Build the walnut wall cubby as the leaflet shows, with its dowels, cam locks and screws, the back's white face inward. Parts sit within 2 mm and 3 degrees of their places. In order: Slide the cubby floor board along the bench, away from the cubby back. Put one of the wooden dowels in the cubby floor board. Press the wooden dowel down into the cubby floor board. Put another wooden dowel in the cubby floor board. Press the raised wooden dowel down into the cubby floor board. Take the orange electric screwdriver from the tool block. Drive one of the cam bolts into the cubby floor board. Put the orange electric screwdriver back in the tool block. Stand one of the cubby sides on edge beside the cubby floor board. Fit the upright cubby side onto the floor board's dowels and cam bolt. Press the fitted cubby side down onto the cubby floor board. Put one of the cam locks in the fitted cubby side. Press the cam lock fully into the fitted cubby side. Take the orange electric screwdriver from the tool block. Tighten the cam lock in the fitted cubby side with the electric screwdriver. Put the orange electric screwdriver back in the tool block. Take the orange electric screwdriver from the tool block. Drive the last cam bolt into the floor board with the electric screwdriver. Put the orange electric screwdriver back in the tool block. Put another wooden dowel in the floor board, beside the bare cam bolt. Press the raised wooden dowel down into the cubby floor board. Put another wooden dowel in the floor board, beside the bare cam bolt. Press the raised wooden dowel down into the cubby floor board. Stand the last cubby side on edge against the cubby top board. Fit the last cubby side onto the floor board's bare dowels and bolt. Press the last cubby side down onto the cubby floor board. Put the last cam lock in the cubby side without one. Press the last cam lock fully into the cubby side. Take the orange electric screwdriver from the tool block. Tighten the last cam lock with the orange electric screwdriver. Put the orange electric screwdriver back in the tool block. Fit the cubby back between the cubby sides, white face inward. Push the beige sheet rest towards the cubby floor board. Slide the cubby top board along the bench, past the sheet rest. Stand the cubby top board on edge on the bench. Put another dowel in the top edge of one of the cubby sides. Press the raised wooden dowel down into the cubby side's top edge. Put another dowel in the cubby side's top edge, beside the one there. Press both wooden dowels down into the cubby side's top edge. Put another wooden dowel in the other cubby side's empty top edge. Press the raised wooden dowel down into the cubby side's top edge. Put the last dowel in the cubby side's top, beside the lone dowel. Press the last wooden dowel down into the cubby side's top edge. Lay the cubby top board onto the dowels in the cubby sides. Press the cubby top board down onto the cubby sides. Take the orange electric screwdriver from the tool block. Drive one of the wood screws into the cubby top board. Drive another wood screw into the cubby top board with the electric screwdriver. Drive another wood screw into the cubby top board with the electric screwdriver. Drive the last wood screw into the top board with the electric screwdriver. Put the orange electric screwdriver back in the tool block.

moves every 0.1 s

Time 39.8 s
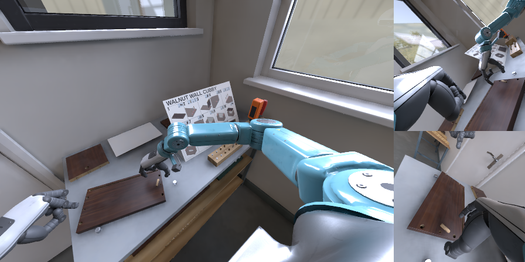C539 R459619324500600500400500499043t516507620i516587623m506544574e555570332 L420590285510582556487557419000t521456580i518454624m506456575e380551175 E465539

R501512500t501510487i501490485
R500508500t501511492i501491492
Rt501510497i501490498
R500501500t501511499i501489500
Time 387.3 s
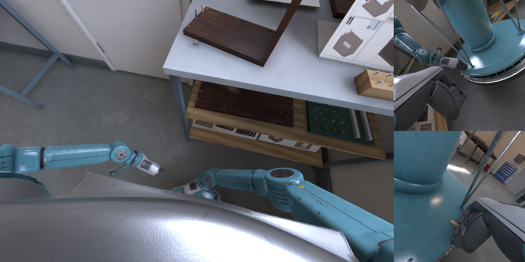C569 R494701238502599484403498477002t517535606i518560608m506543575e563601247 L449673264499600500407500537000t521456580i518454624m506457574e380575259 E512569

Ri501495500
Ri501495500
Rt500501500i501494499
Rt500502500i500495499
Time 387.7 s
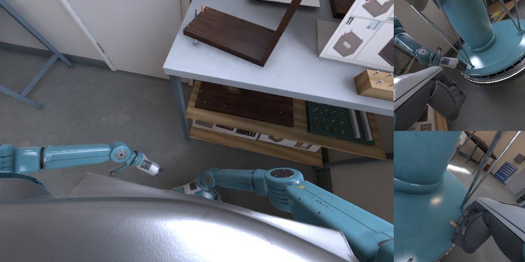C569 R494701238502599484403498477000t517536606i519554608m506543575e563601247 L449673264499600500407500537000t521456580i518454624m506457574e380575259 E512569

Rt500498500i500499500
Rt500501499i500498499m500500499
R500501501t501503498i501497498m500500497
Rt501504498i501496498
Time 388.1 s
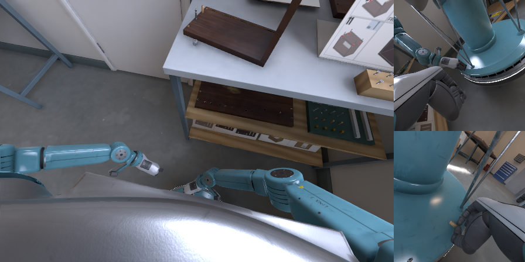C569 R494701238502599484403498477000t517535606i519553608m506543573e562601247 L449673264499600500407500537000t521456580i518454624m506457574e380575259 E512569

Rm500500497
Rm500500497
Rm500500497
Rm500500497
hold
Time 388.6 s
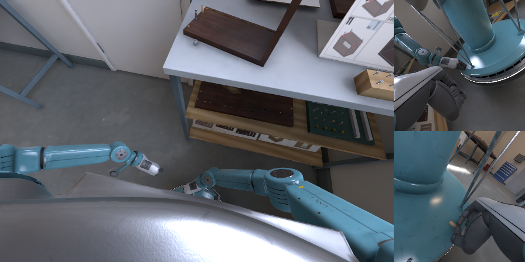C569 R494701239502599484403498477000t518535606i519553608m506544568e562601247 L449673264499600500407500537000t521456580i518454624m506457574e380575259 E512569

Rm500500497
hold
hold
R500499500m500501498
R500497499
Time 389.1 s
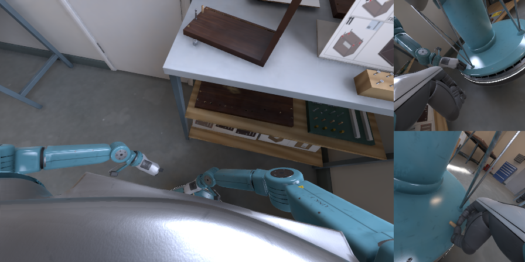C569 R494701239502599484403498477000t518535607i519553608m506544565e562601247 L449673264499600500407500537000t521456580i518454624m506457574e380575259 E512569

R500497499
R500497500
hold
R500499501
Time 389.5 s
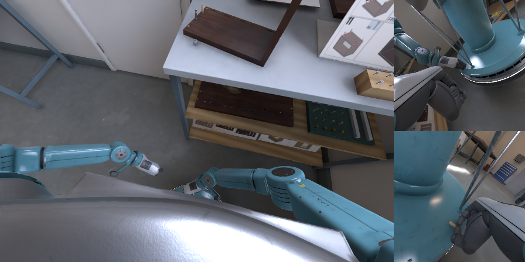C569 R494699238502599484403498477000t518535607i519553608m506545564e563600248 L449673264499600500407500537000t521456580i518454624m506457574e380575258 E512569

hold
hold
hold
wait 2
R500495500t500503499i500498499 L499493506500498500500
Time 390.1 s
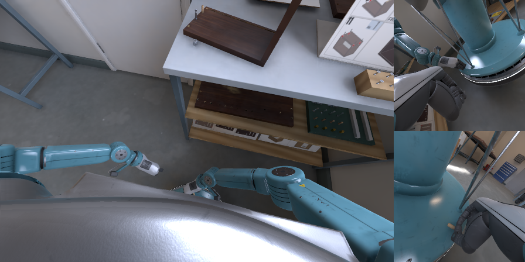C569 R494699238502599484403498477000t518538605i520550607m506545564e563600248 L449673264499600500407500537000t521456580i518454624m506457574e380575259 E512569

R500491501i500498499e508498503 L498485514500495500500
R500489501e510498502 L498475524500491500500
R500489500e509498502 L498468530500489500500
R500488503 L497464534500487500500
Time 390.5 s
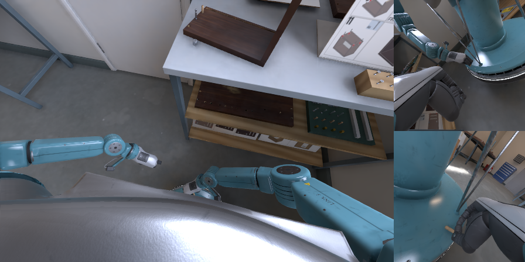C569 R494696239502599484403498477000t518538605i519550607m506545564e567599249 L448665271499600500404499528000t521456580i518454624m506457574e377568260 E512569

R499486505t500502499 L497463536500487499500
R497480508t500501500i500499500m500500501 L497462536500487499500
R498475511m500500502 L497462537500486500500
R499472514500501500500m500499503 L497462536500486500500
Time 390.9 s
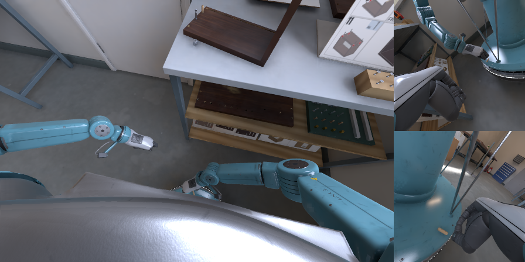C569 R493689241502599484403498477000t518538605i519550607m506544564e571596253 L447649286500600500400500509000t521456580i518454624m506457574e373558263 E512569

R501470515500503500500 L497462536500487500500
R502479511500503500500m500500502 L497475524500492500500
L499491509500497500500
R500499500
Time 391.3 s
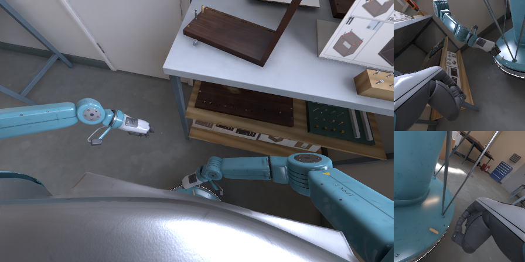C569 R494679246502599484402499480000t518538606i519550607m507544567e576593256 L445637298500600499400499494000t521456580i518454624m506457574e371553264 E512569

hold
R500500500 L500500500
Lt500499503i499495502
Lt499502518i498479505
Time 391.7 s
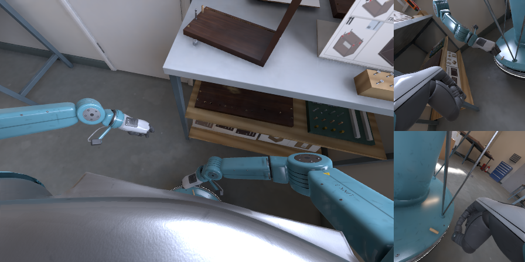C569 R494679246502599484402499480000t518538606i519550607m507544568e576593256 L445637298500600500400500494000t521456581i517452624m506457574e371553264 E512569

Lt496519538i497460503
Lt495548539i499451499
Lt496552523i500461495
Lt498534506
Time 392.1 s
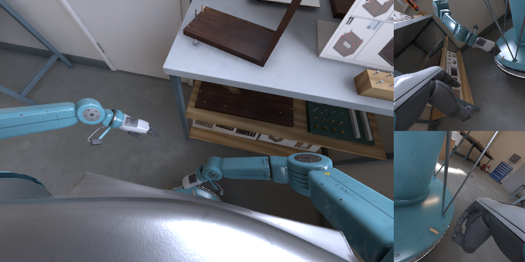C569 R494679246502599484402498480000t518538606i519550607m507544568e576593256 L445637298500600500400500494037t517486624i515410628m506457574e371553264 E512569

Lt499517498
Li500494498
hold
L501496501t500492501i500503500
